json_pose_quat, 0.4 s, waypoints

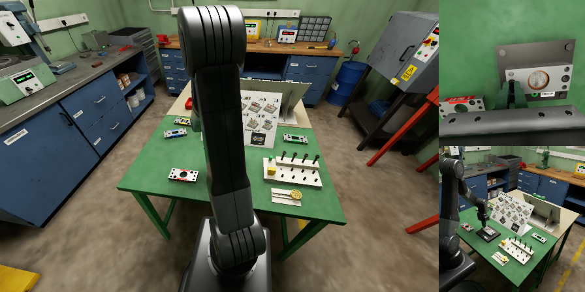R 430 124 933, 0 -1 -100, 2 -100 1, 8. Base. Camera -89 16 1538, 70 13 -70, 18 -98 0
{"arm": {"position": [0.430, 0.124, 0.933], "rotation": [0.003, 1.000, 0.012, -0.002], "gripper": 0.008}, "base": [0.000, 0.000, 0.000]}

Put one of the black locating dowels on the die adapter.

{"arm": {"position": [0.430, 0.125, 0.924], "rotation": [0.001, 1.000, 0.012, -0.003], "gripper": 0.000}}
